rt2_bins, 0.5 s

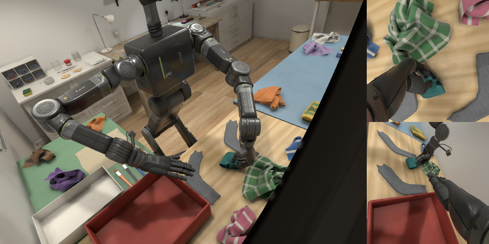R 371 -360 958, 4 4 -100, 64 77 5, 28, tips 56 104 74, 26 141 100, 4 153 102, -17 145 97, -40 123 85. L 475 -79 845, -63 -26 -74, -68 -29 68, 2, tips 16 -41 122, 21 -58 124, 4 -58 124, -13 -56 122, -28 -58 109. Base. Camera 843 -561 1619, -63 44 -64, 68 72 -17

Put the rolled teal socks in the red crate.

0 128 128 128 128 128 128 180 128 128 128 128 128 128 128 128 128 128 128 128 128 128 128 132 130 127 133 113 128 199 127 137 130 128 123 129 128 124 129 128 124 128 128 123 128 128 128 128
